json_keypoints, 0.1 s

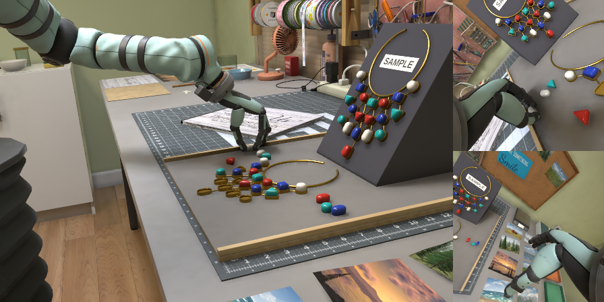R 464 56 325, 0 0 -100, 100 0 0, 81, tips 13 -10 103, 18 89 104, 3 90 105. L 431 462 24, 1 0 -100, -94 -33 -1, 13, tips 13 -25 104, 18 -46 105, 3 -54 105. Camera 485 -395 286, -11 95 -30, 99 10 -7
{"right": {"points": [464.1, 55.9, 445.1, 413.5, 55.7, 325.3, 514.1, 55.7, 325.0], "thumb": [12.6, -10.3, 103.3], "index": [17.8, 89.0, 104.3], "middle": [3.4, 89.6, 105.3]}, "left": {"points": [430.0, 461.5, 143.5, 415.3, 456.3, 23.4, 446.2, 467.3, 23.6], "thumb": [12.9, -24.7, 104.1], "index": [17.9, -46.4, 105.1], "middle": [3.3, -53.8, 105.0]}}

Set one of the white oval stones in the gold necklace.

{"right": {"points": [464.4, 55.8, 445.1, 413.6, 55.6, 325.2, 514.2, 55.6, 324.9]}, "left": {"points": [430.1, 461.9, 148.8, 421.5, 458.9, 28.7, 440.3, 465.6, 28.8], "thumb": [12.8, -28.5, 103.5], "index": [17.9, -45.0, 104.7], "middle": [3.3, -51.7, 104.4]}}
